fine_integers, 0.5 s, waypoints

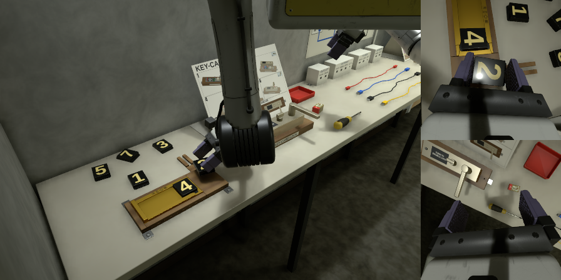R 540 -112 298, 11 46 -88, 98 -18 3, 94. L 155 300 74, -41 71 -58, 87 50 0, 57. Base. Camera -523 172 604, 82 13 -55, 13 -99 -3
53984,-11244,29824,-21388,-17999,-5576,9400,15476,29982,7406,-11231,-19467,-5786,5670,0,0,0

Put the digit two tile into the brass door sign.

53979,-11190,29805,-21383,-17996,-5577,9400,13442,29108,5628,-8643,-20378,-4487,4670,-6,-9,0
